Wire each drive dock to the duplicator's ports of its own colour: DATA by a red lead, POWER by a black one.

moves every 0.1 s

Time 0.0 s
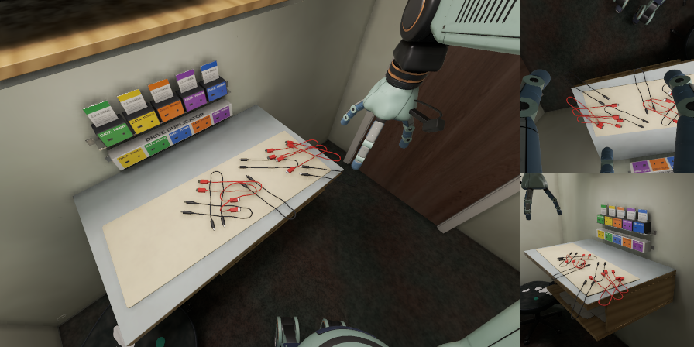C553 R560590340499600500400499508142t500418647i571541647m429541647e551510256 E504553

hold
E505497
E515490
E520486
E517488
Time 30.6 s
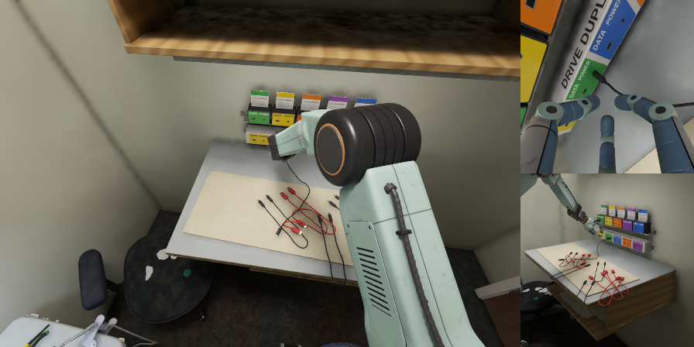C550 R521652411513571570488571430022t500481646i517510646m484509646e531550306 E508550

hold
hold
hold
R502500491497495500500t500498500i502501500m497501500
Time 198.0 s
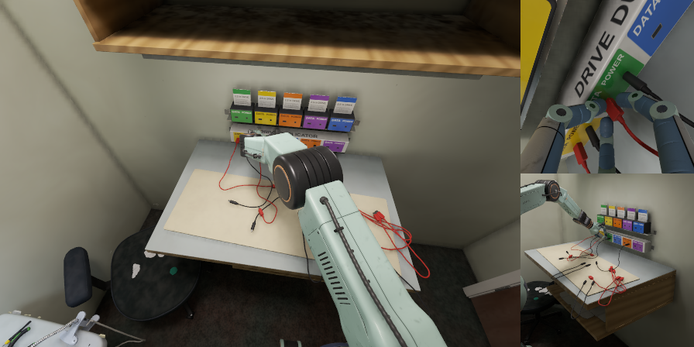C550 R497660432512561578492579439020t500490645i520509647m480510647e518578314 E508550

R500499497t500485501
R499495493t500484501
R498489486t500487502
R497486479t500491502
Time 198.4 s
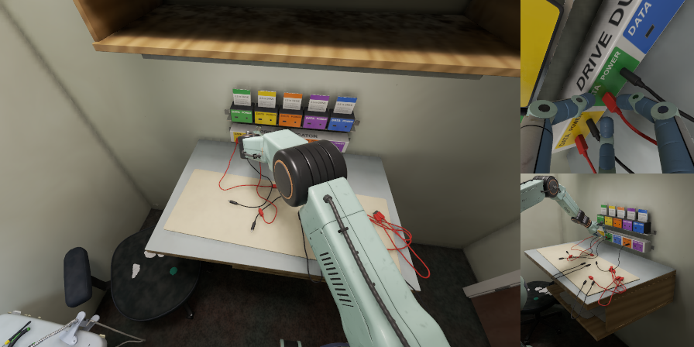C550 R496657427512561578492579439030t500473646i518511646m481510646e518573312 E508550

R495485470t500501501
R493486461t500505500
R492489455t500506499
R493492456
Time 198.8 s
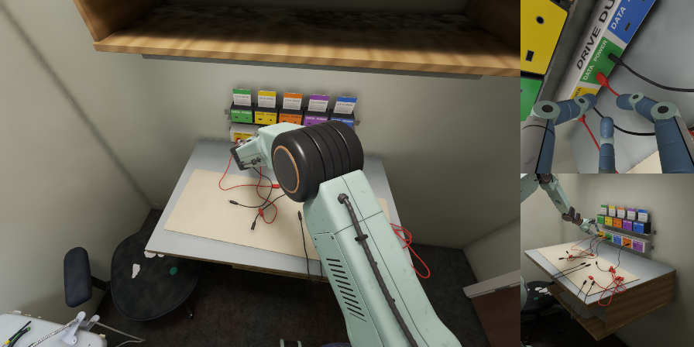C550 R493652410511561578492579439027t500477646i518511646m481510646e517558305 E508550

R495497472t500502500
hold
hold
hold
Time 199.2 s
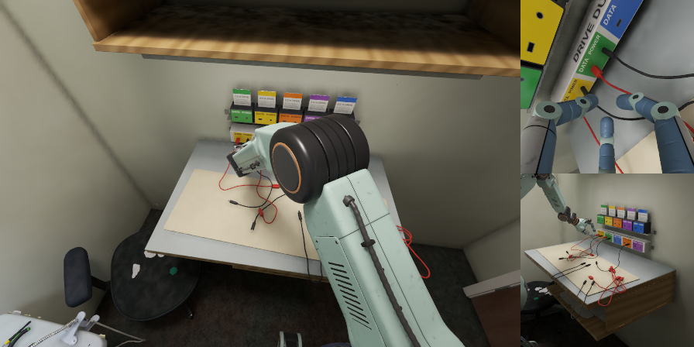C550 R492651406512561578492579439027t500479646i518511646m481510646e516553302 E508550

hold
B499503500
B497508500
R499500500 B494515500
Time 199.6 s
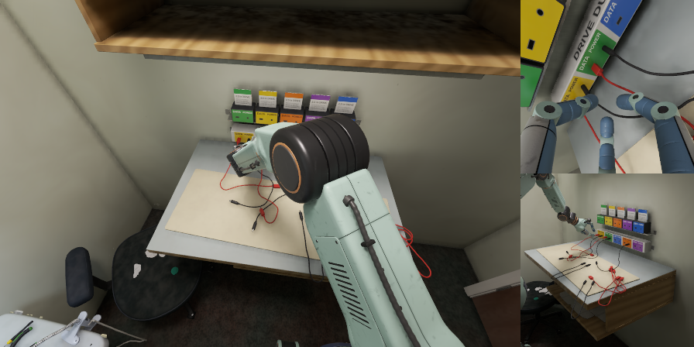C550 R492651406512562578491579439027t500479646i518511646m481510646e515553302 E508550

B492520500
B491525500
B489530500
B488533500
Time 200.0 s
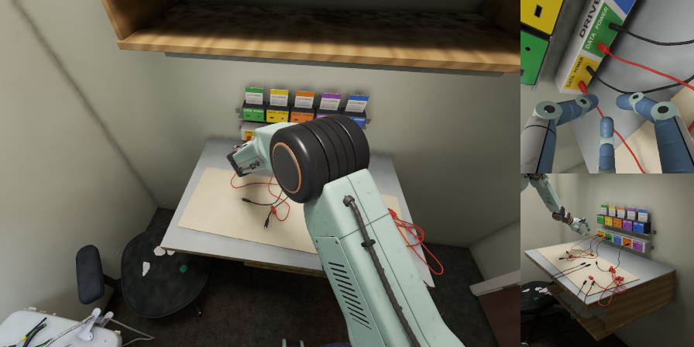C550 R492651406512562578491579439027t500479646i518511646m481510646e517553302 E508550

B487535499
B487535499
B487535500
B488534500
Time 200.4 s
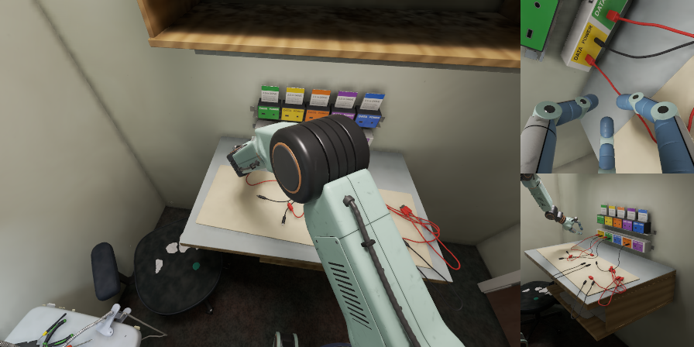C550 R492651406512562578492579439027t500479646i518511646m481510646e518553302 E508550

B488532500
B489528500
B491524500
B493519500
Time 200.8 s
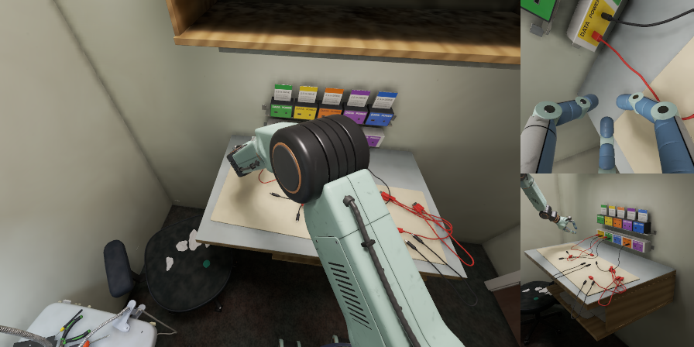C550 R493651406512562578492579439027t500479646i518511646m481510646e517553302 E508550

B495514500
R501500500 B497508500
hold
hold
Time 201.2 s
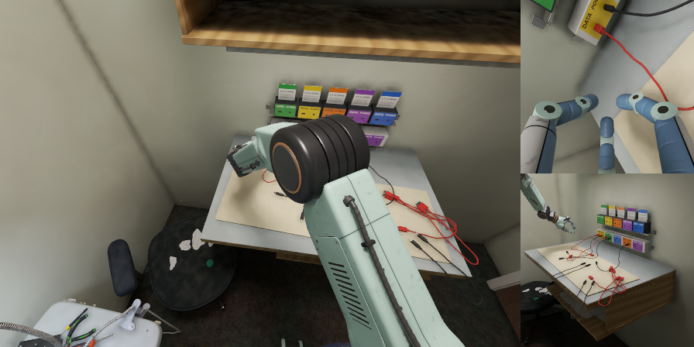C550 R493651406512562578492579439027t500479646i518511646m481510646e516553302 E508550

hold
hold
hold
R503500497499506505500
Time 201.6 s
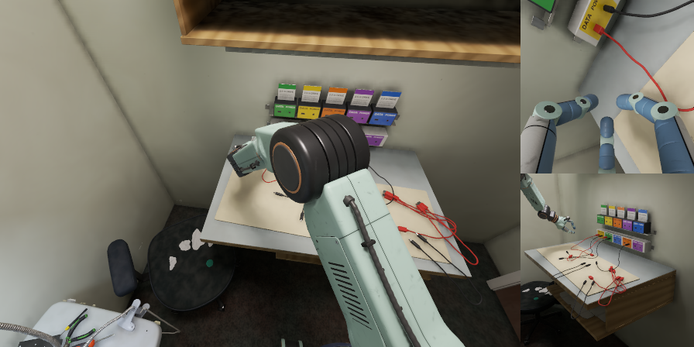C550 R493651406512562578490579439027t500479646i518511646m481510646e516553302 E508550

R506500494498513510500
R507500493497515511500
R507501494497515511500
R507501494497515512500
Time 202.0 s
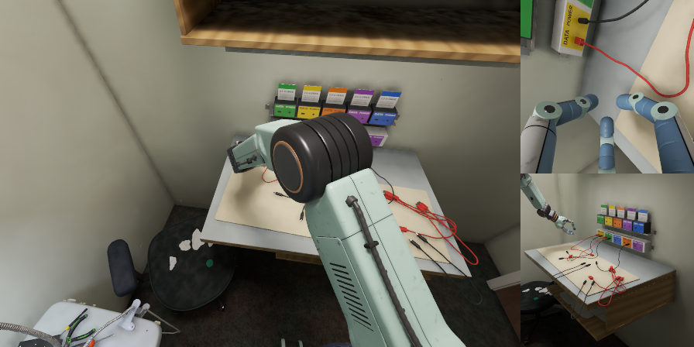C550 R496652403518567572464572441027t500479646i518511646m481510646e516552301 E508550

R507500494497515512500
R507500493497516511500
R507501493497516511500
R507501493498515511500
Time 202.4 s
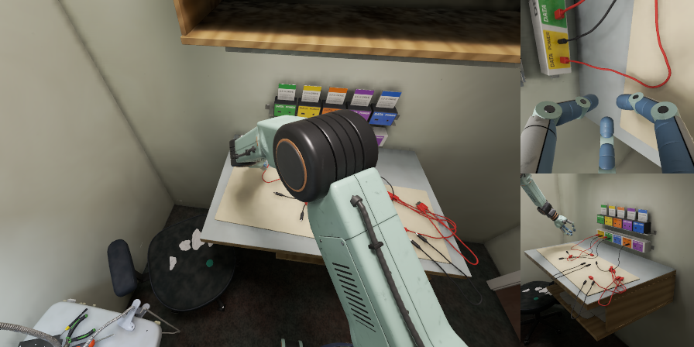C550 R499652400521573565439562450027t500479646i518511646m481510646e517551301 E508550

R507501494498515511500
R507501494497515511500
R507500494497515511500
R507500494497516511500
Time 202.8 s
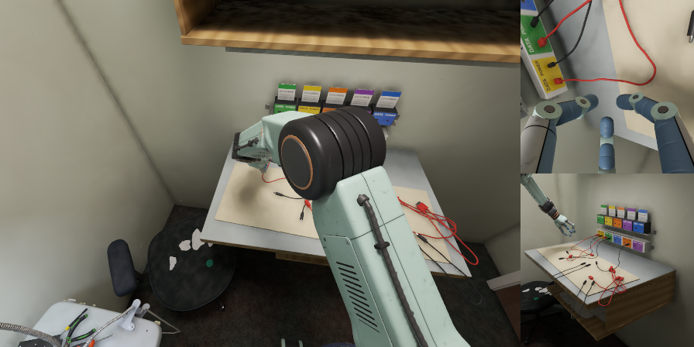C550 R501653397522578558423550462027t500479646i518511646m481510646e519549300 E508550

R507500494497516511500
R507501494497515511500
R507501494497515511500
R507501494497515510500
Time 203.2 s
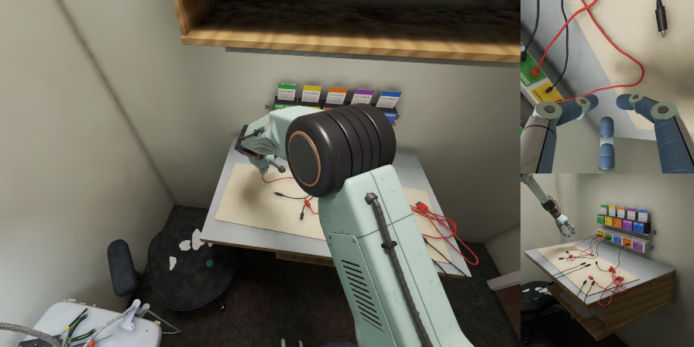C550 R504653394521585549407533483027t500479646i518511646m481510646e521548300 E508550

R507501494497516510500
R507501494497516511500
R507500495497515511500
R507500494496515510500
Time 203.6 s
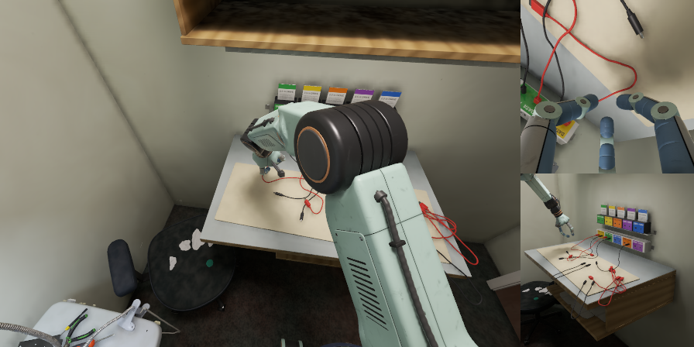C550 R507653391518590540402518504027t500479646i518511646m481510646e524547301 E508550

R507501494496516510500
R507501494496516511500
R507501494497515511500
R508500494496516510500
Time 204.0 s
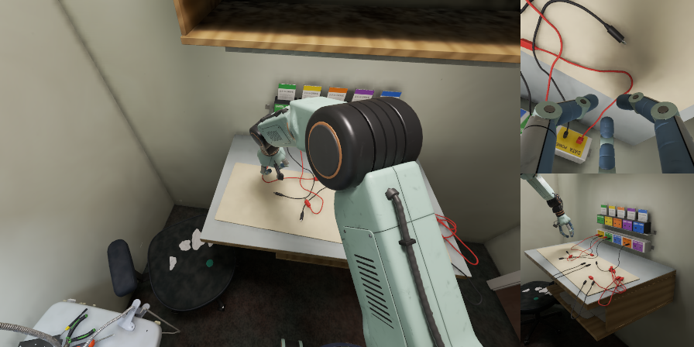C550 R510654388512594532404503527027t500479646i518511646m481510646e527546301 E508550

R508500495496516510500
R507501495496516510500
R507501494496515510500
R507501494496515510500
